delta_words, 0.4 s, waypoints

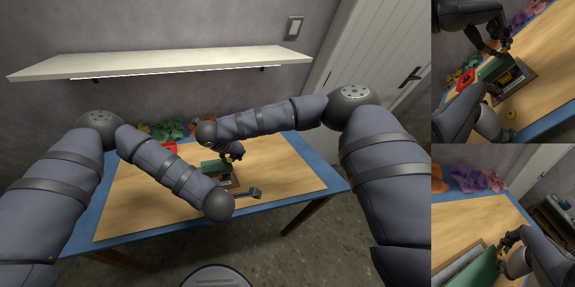R 55 446 378, -1 100 0, 82 0 58, 17, tips 15 30 123, 24 62 125, 6 62 125, -10 43 56, -22 42 51. L -1 510 245, 0 100 0, 21 0 -98, 68, tips 15 -5 124, 24 -88 126, 7 -88 126, -10 -40 66, -22 -40 59. Base. Head -2 43. Camera 566, 0 69 73, 100 0 0

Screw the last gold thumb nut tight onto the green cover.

R ccw 2 close 15t501506499i499496499m500497499r500500500l501499500 L right 1 up 1 away 1 cw 1 open 1t500500500i500500500m500500500r500499499l501500499 B501500500 E499500
